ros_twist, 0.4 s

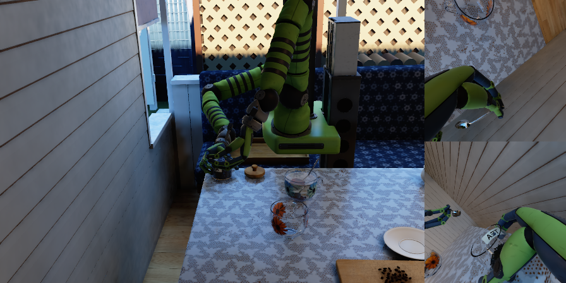R 334 459 36, -42 85 -31, 88 46 9, 85, tips 15 -9 145, 23 90 144, 6 91 144. L 348 702 191, 94 15 -32, 35 -31 88, 0, tips 15 -36 146, 23 -47 144, 7 -50 144. Camera 201 1884 724, 11 -92 -37, -99 -10 -5

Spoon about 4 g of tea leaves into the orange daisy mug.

right_twist: {linear: {x: 0.000, y: 0.001, z: 0.000}, angular: {x: 0.00, y: 0.00, z: 0.00}}
right_gripper: {position: 0.075}
right_thumb: {thumb_x: 0.000, thumb_y: 0.000, thumb_z: 0.000}
right_index: {index_x: 0.000, index_y: 0.001, index_z: 0.000}
right_middle: {middle_x: 0.000, middle_y: 0.012, middle_z: 0.000}
left_twist: {linear: {x: 0.000, y: 0.000, z: 0.000}, angular: {x: 0.00, y: 0.00, z: 0.00}}
left_gripper: {position: 0.000}
left_thumb: {thumb_x: 0.000, thumb_y: 0.000, thumb_z: 0.000}
left_index: {index_x: 0.000, index_y: 0.000, index_z: 0.000}
left_middle: {middle_x: 0.000, middle_y: 0.000, middle_z: 0.000}
